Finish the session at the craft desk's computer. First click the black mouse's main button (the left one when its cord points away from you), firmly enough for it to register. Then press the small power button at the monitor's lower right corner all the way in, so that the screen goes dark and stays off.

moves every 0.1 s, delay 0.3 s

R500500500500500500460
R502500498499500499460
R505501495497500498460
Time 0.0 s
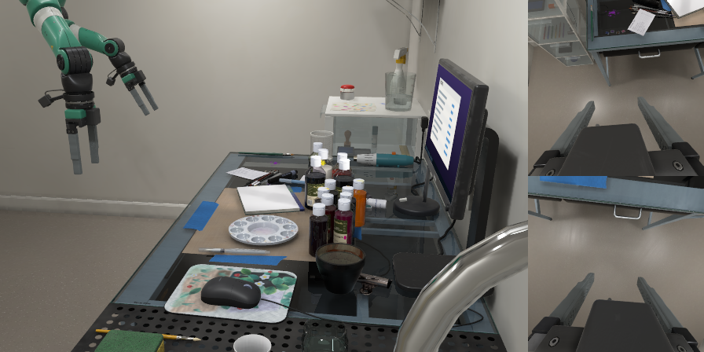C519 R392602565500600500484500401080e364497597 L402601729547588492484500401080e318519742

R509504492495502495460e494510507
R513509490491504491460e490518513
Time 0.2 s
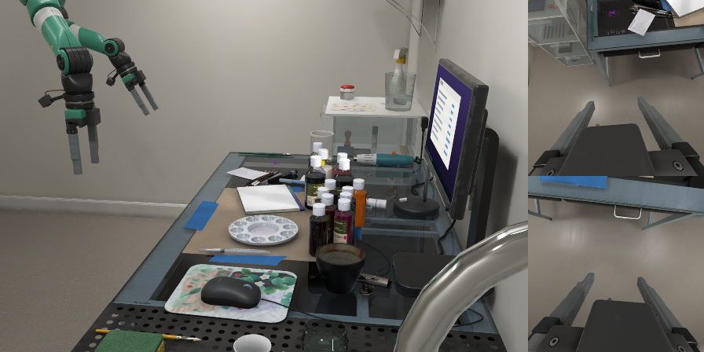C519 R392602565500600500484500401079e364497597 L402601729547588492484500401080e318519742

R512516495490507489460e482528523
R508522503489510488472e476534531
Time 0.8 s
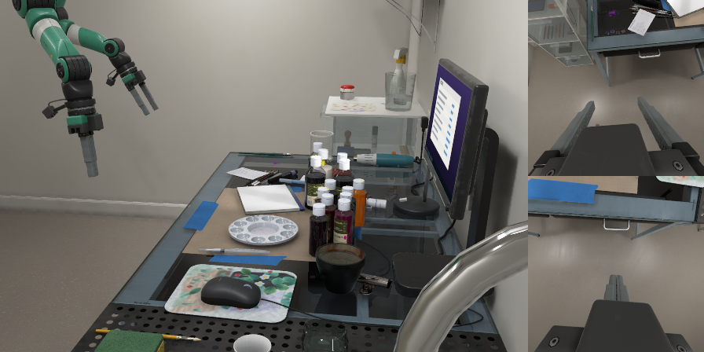C519 R397607563512598487475490404000e359505603 L402601729547588492484500401080e318519742

R466508548500516491500
R464501548501516492500
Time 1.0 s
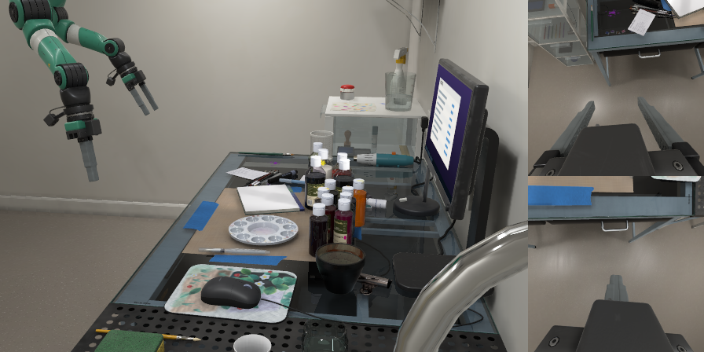C519 R394611568517597482465489407000e353512611 L402601729547588492484500401080e318519742

R463494547502515492500
R463488545502514493500
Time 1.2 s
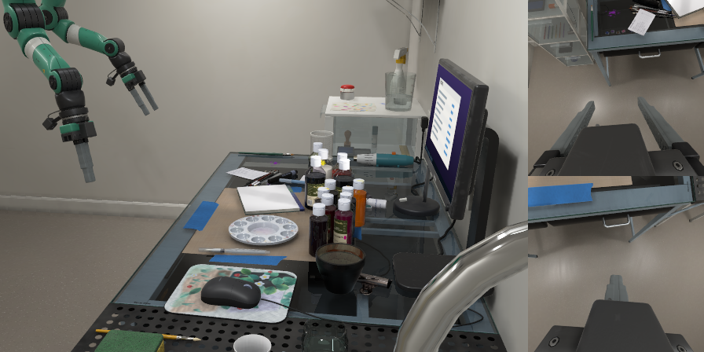C519 R389614576520596479456490411000e344518621 L402601729547588493484500401080e318519742

R466485540502512494500
R471484533502510495500
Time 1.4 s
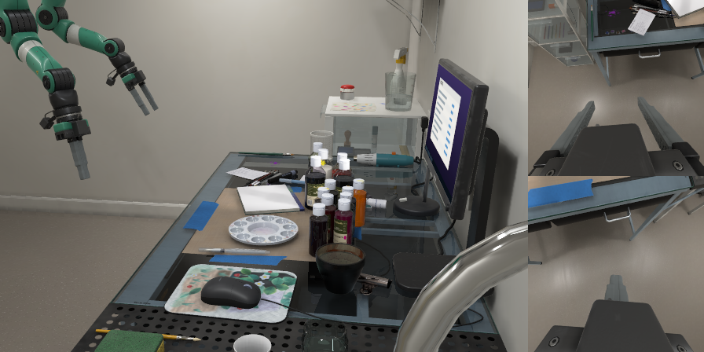C519 R383614584523595478447493415000e335522631 L402601729547588492484500401080e318519742

R478486524502507496500
R485490516501505497500
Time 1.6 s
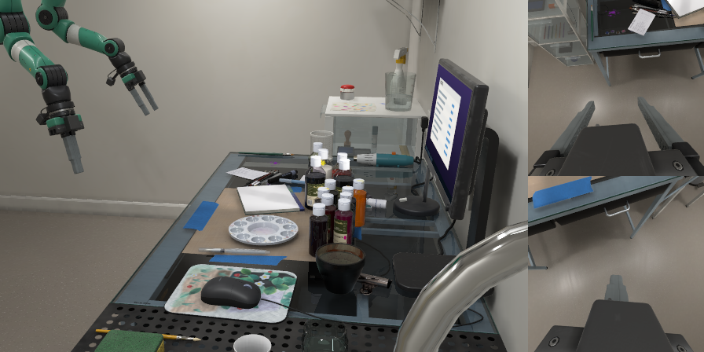C519 R377612591524594477440496420000e326523640 L402601729547588492484500401080e318519742

R492494509
hold
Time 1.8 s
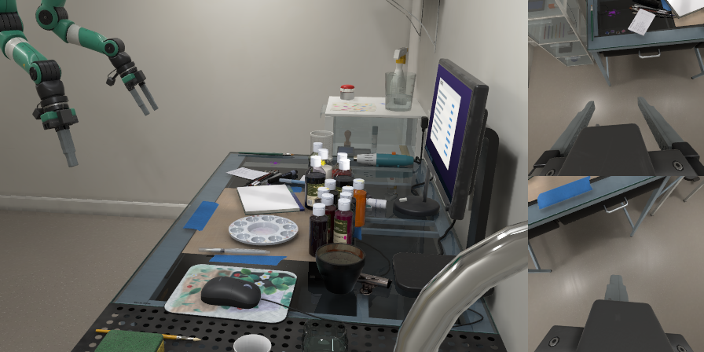C519 R372609597526594476436498423000e318522646 L402601729547588492484500401080e318519742

hold
hold
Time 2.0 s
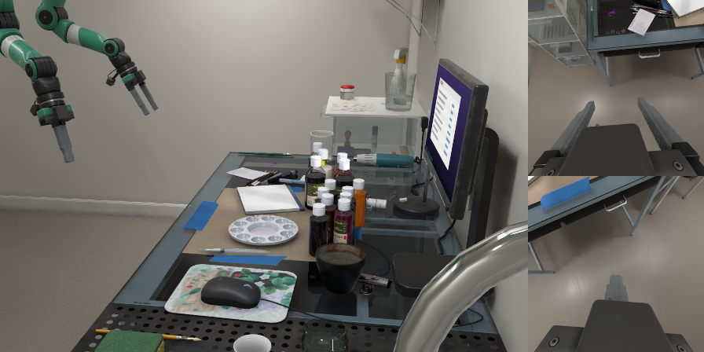C519 R370608600527593476434500425000e314522650 L402601729547588492484500401080e318519742

hold
B500498501
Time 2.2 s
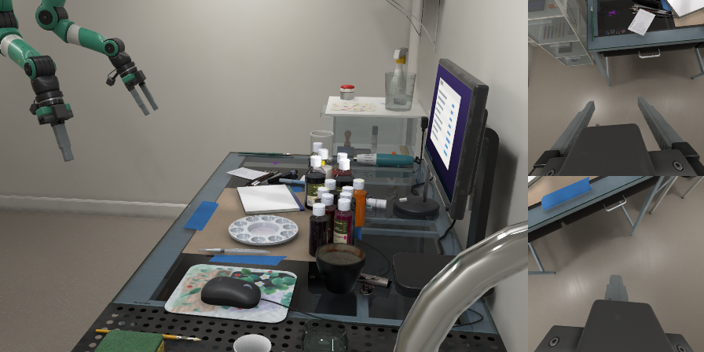C519 R369607600527593476433500425000e313521651 L402601729547588492484500401080e318519742

B502494504
B504488507
B506481511
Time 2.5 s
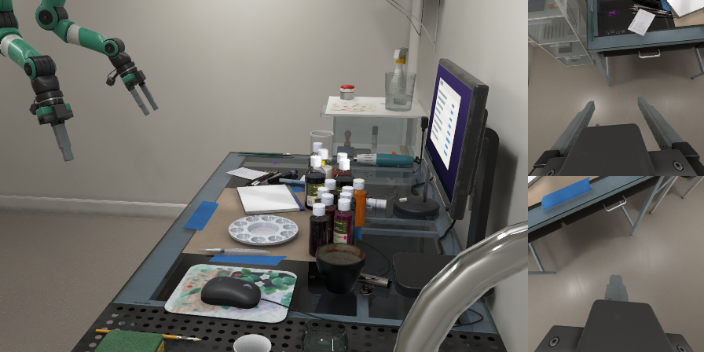C519 R369607600527593476433500425000e313521651 L402601729547588492484500401080e318519742

B507474515
B509468519
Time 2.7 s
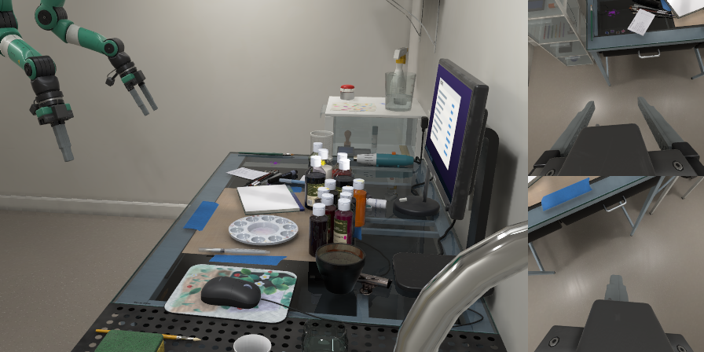C519 R370607599527593476434500425000e313521650 L401601728547588493485500401080e318519741

B511463522
B513458525
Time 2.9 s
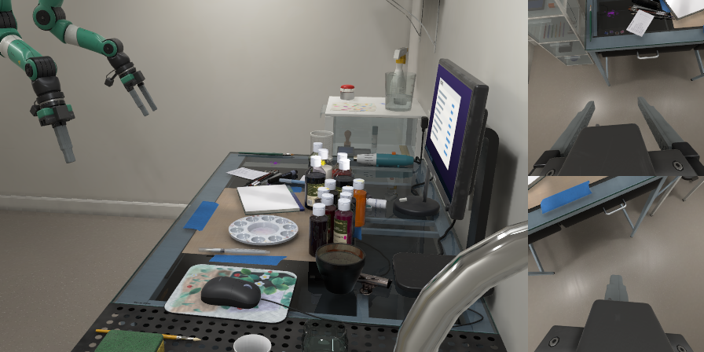C519 R373607595527593477435500424000e314521646 L401601724548588493486500401080e318519737

B514453528
B515448531
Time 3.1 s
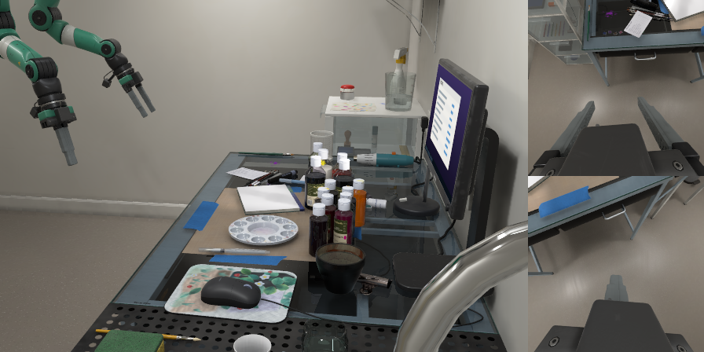C519 R376607589528593477438500422000e316521639 L401601719548588495489500401080e317519730

R500499500 B517444534
B519441536
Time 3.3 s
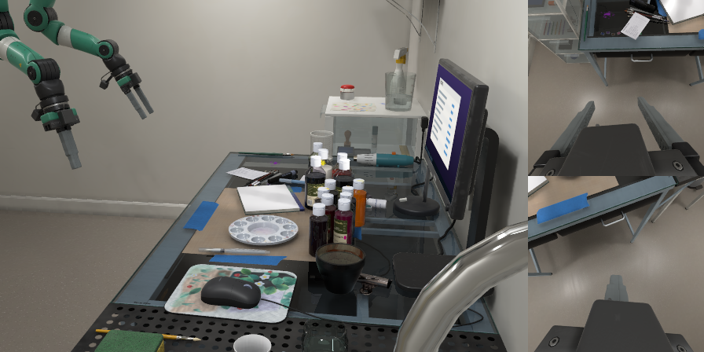C519 R381607581529593479441500419000e319521629 L401601712548588497493500400080e317519720

B520438537
B520435539
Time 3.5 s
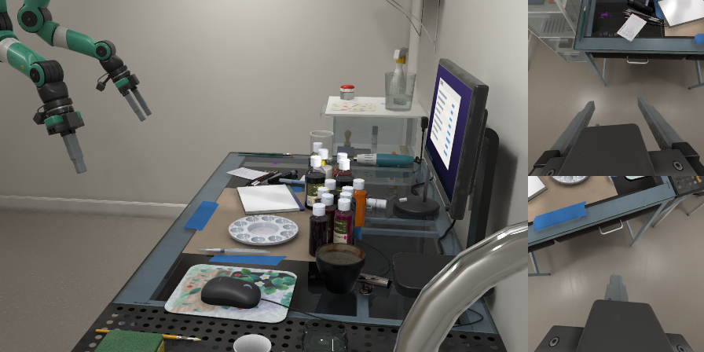C519 R388607571530593480445500417000e324521617 L401601703548588499498500400080e317519708

B521432541
B522431542
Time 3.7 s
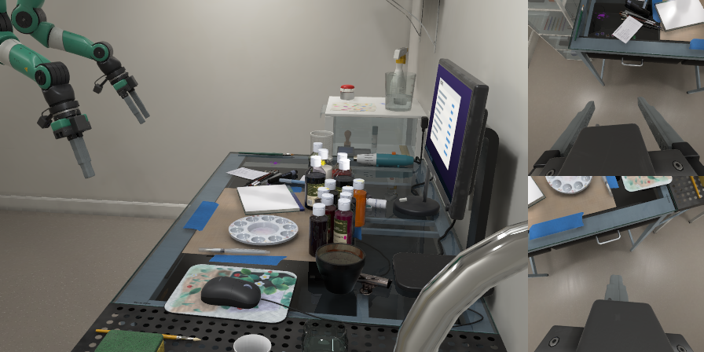C519 R396607561531593482449500414000e329521603 L403601693548588502504500400080e318519694

B522430542
B522430542
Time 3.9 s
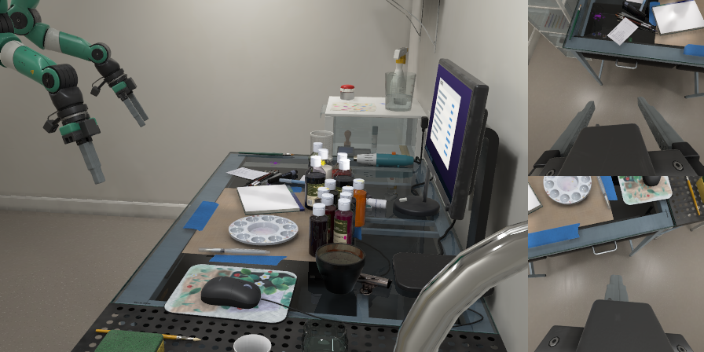C519 R406607550532593483454500411000e336521589 L404601682548588504509500400080e320519678

B522430542
B522430542
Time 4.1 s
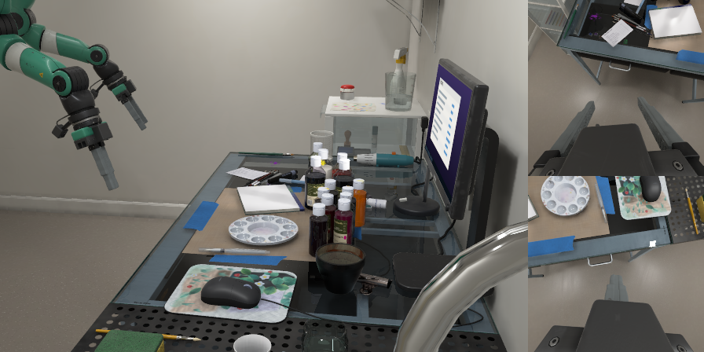C519 R417607539533593486460500408000e345521574 L407601671548588507516500401080e323519662

B522431541
B521433540
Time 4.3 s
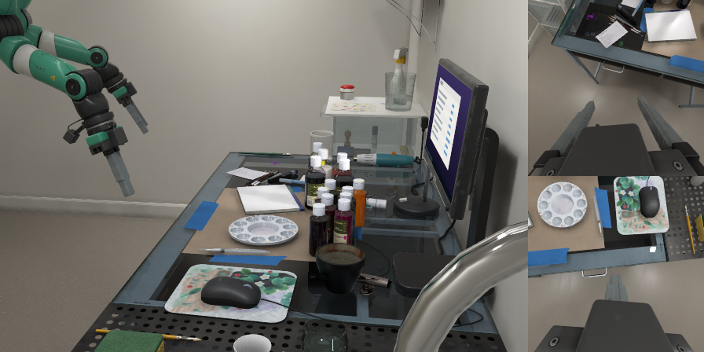C519 R428607529534593488466500406000e354521559 L410601660547588510522500402080e327519645

B520436538
B519439537
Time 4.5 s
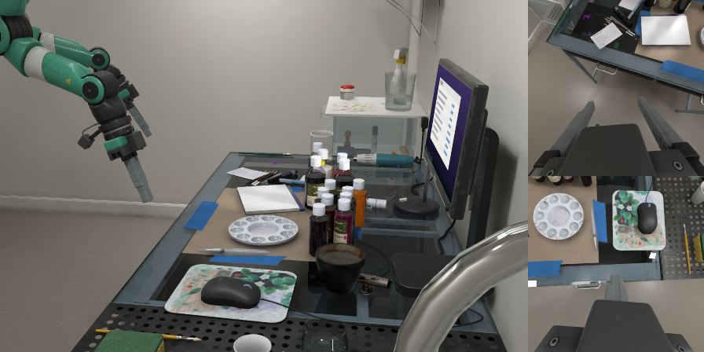C519 R440607520535593490472500404000e365521545 L414601649546588513528500404080e331519629

B518442535
B516446533
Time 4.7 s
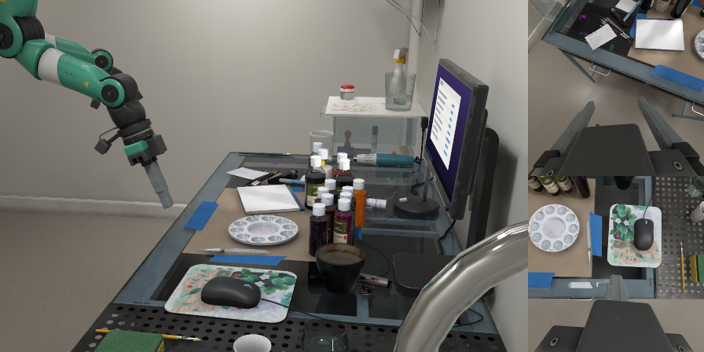C519 R452607511535593492478500402000e375521532 L418601639545588516534500406080e337519614

B515451530
B514455527
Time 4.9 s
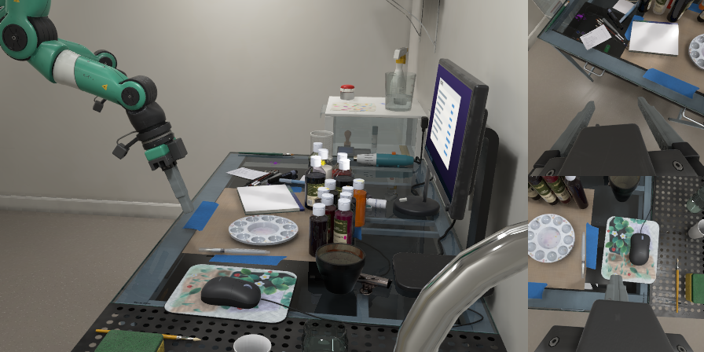C519 R464607505535593494483500401000e386521520 L423601630544588519539500408080e343519601

B512460523
B510465520
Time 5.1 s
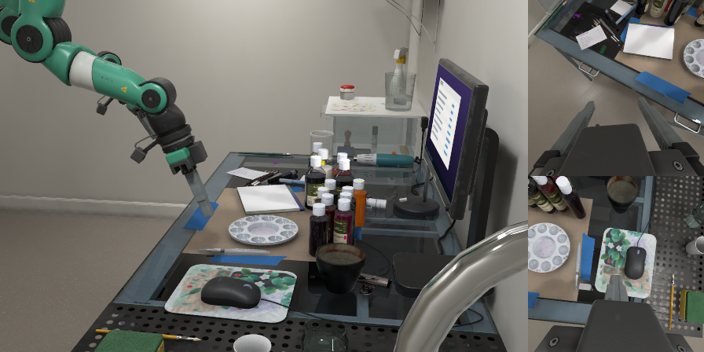C519 R474607499536593496488500401000e396521511 L427601623543588521543500410080e349519589

B508471517
B507477514
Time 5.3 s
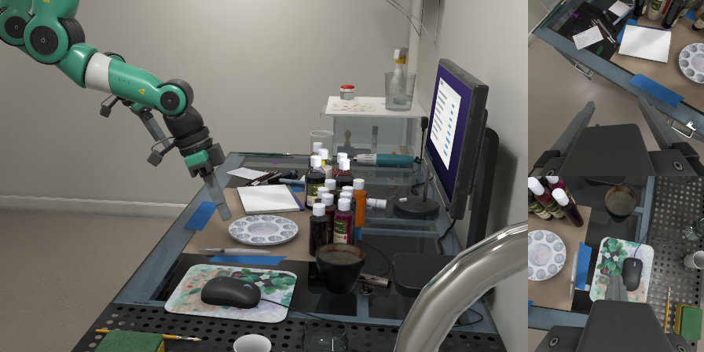C519 R483607495536593497492500400000e405521503 L431601617543588523547500412080e355519579

B505484510
B503490506
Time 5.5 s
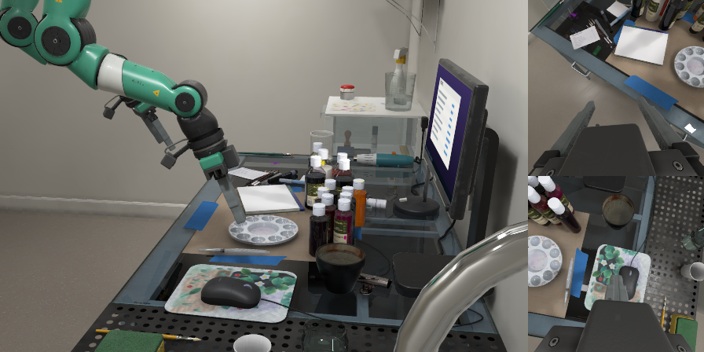C519 R488607493536593498494500400000e412521498 L433601613542588523549500413080e359519572

hold
hold
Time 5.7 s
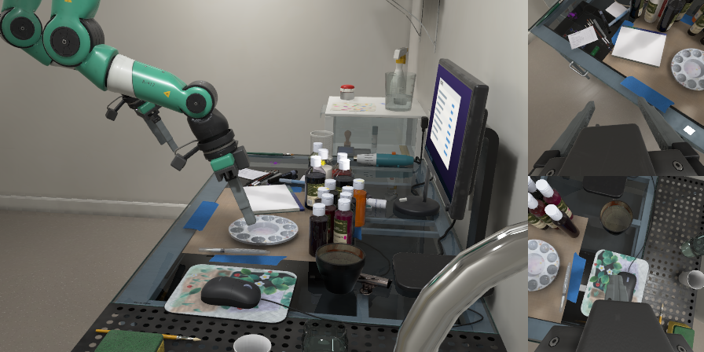C519 R493607490536593499497500400000e416521494 L436601609541588525551500414080e363519567

hold
hold
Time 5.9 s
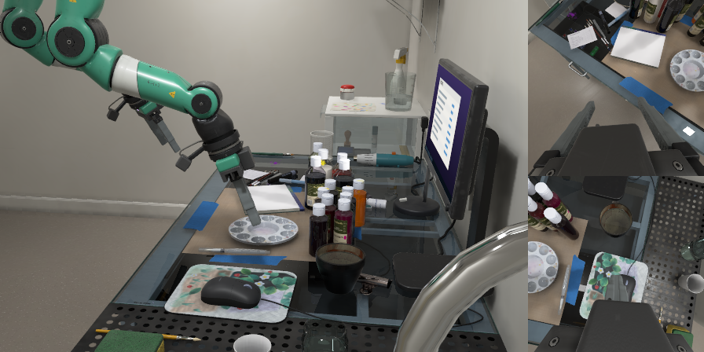C519 R495607490536593499498500400000e419521492 L437601608541588525552500414080e364519565

hold
R500502500 L500502500
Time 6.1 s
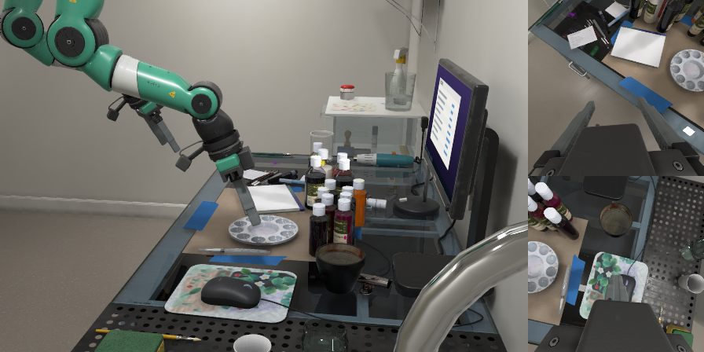C519 R495607490536593499497500400000e419521492 L436601609541588525552500414080e364519565

R500508500e500508500 L500508500e500508500
R500517500e500517500 L500517500e500517500
R500526500e501525500 L500526500e501525500
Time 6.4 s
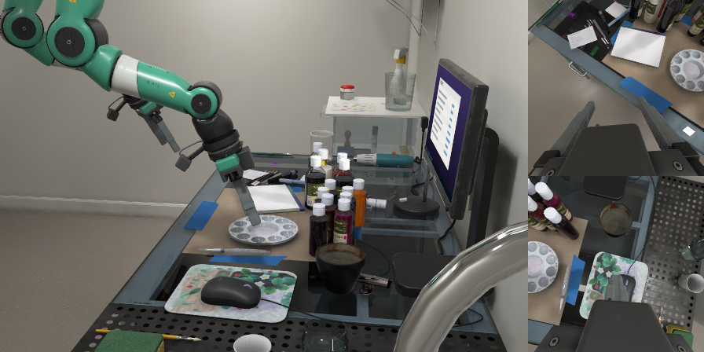C519 R495607490536593499497500400000e419521492 L436601609541588525552500414080e364519565

R500532500e502528500 L500532500e502528501
R500532500e502528500 L500532500e502528501
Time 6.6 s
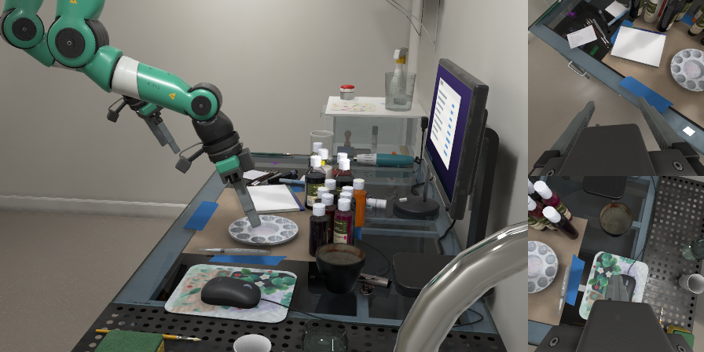C519 R495608490536593499497500400000e419521492 L436602609541588525552500414080e364520565

R500529500e501527500 L500529500e501527501
R500526500e500526500 L500526500e500526500
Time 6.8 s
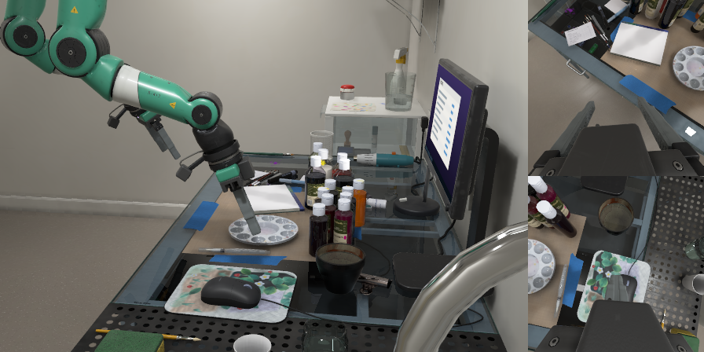C519 R495613490536593499497500400000e419525492 L436607609541588525552500414080e364524565

R500524500e499526500 L500524500e499526500
R500520500e497526500 L500520500e498526499
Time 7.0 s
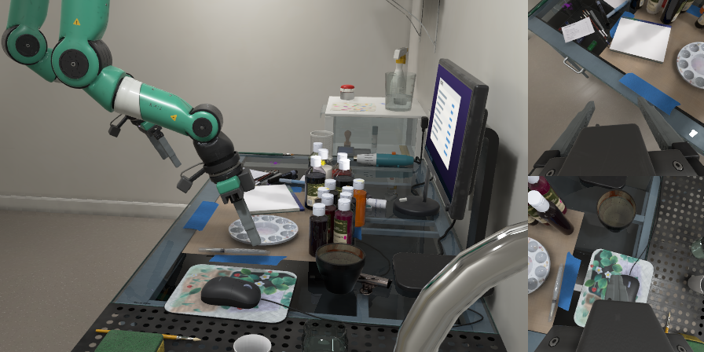C519 R495619490536593499497500400000e420530492 L436612609541588525552500414080e365528565

Re497518500 Le497518498
hold
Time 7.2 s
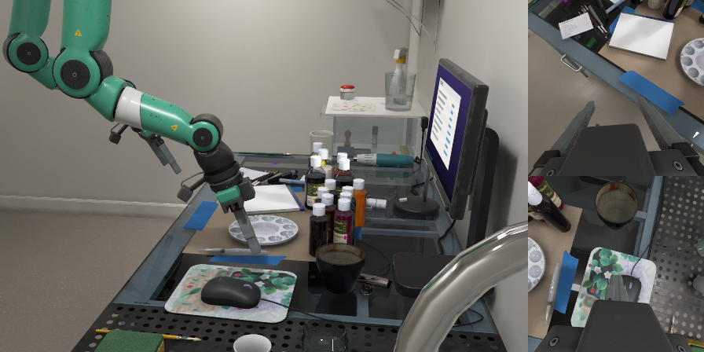C519 R495623490536593499497500400000e420534492 L436617609541588525552500414080e365533565

hold
L500501500
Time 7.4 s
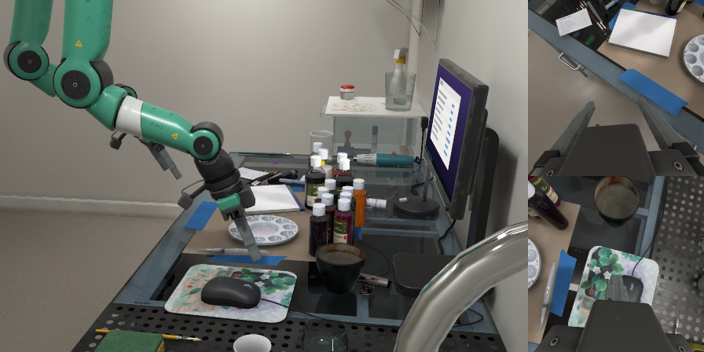C519 R495626490536593499497500400000e419539492 L436620609541588525552500414080e365537565

R500501500
hold
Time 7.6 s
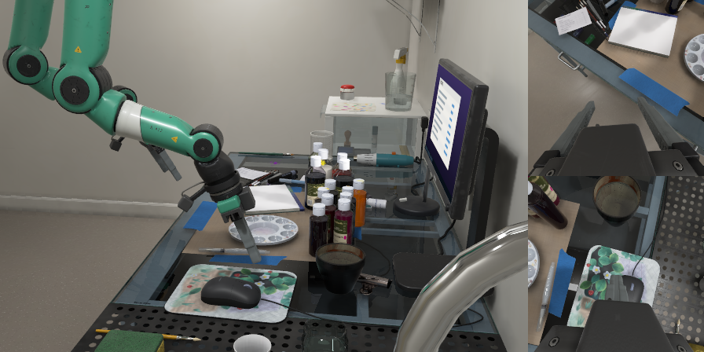C519 R495627490536593499497500400000e419541492 L436620609541588525552500414080e364539565

hold
R500501499
R499502497500501500500
R498503496
R497503495500502500500
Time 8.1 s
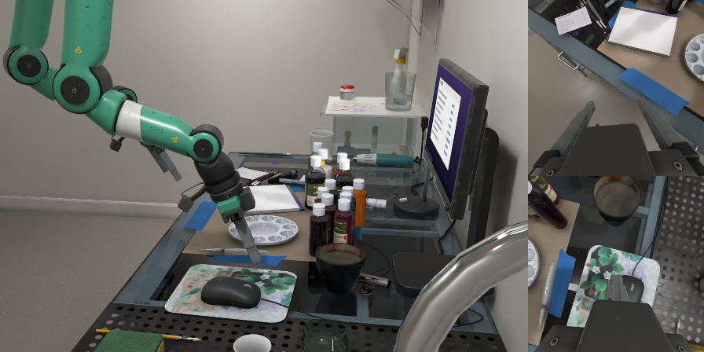C519 R495627490536593499497500400000e419541492 L436621609541588525552500414080e364539565

R497504495
R497504495
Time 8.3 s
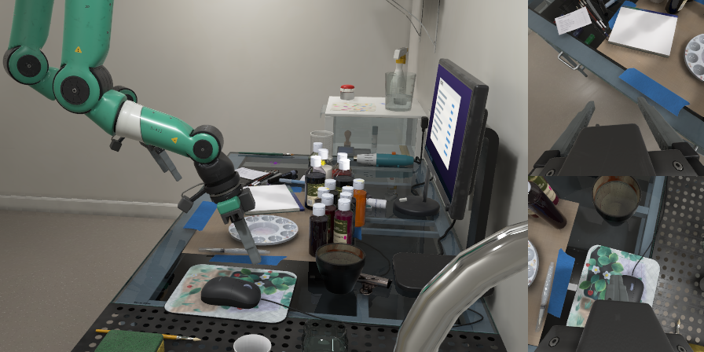C519 R495627490536593499497500400000e419541492 L436621609541588525552500414080e364539565

R497505496500501500500
R498505496500502500500
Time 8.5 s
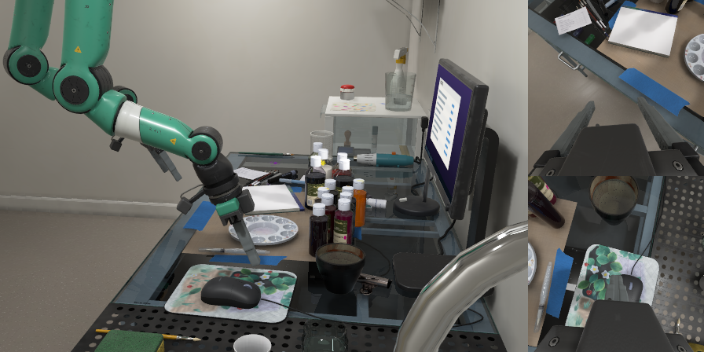C519 R494628489536593499496500400000e419541493 L436621609541588525552500414080e364539565

R498506497500502500500
R499506497500502500500
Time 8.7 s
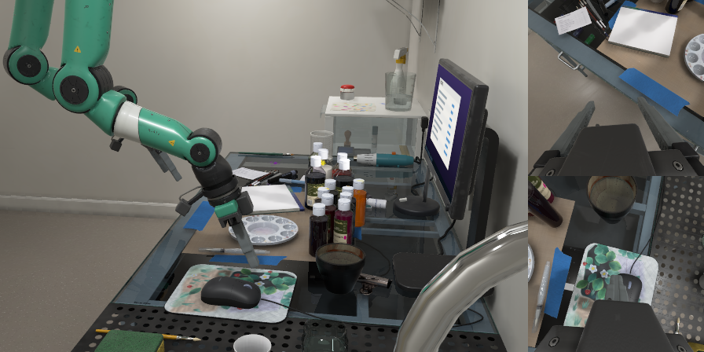C519 R494628488536593499496500400000e419541493 L436621609541588525552500414080e364539565

R499506497
R499506497500502500500
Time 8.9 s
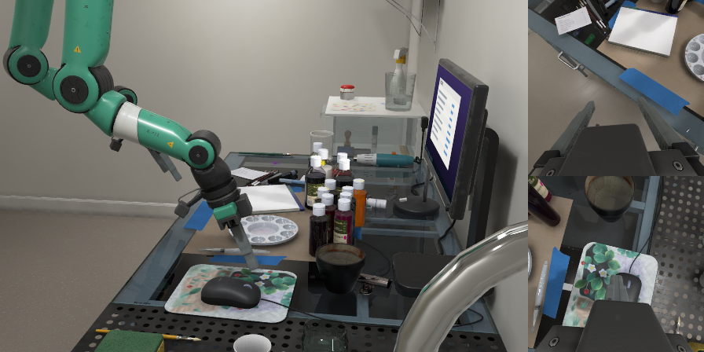C519 R493629488536593498495500400000e419541493 L436621609541588525552500414080e364539565

R499506498
R499506498500502500500
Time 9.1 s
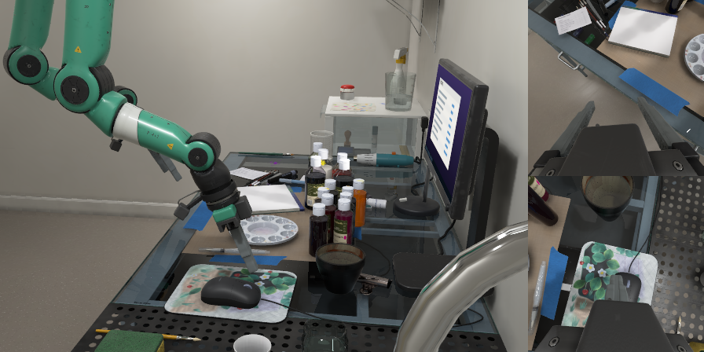C519 R493630487536593498493500400000e419541493 L436621609541588525552500414080e364539565

R499507499
R500507499500502500500
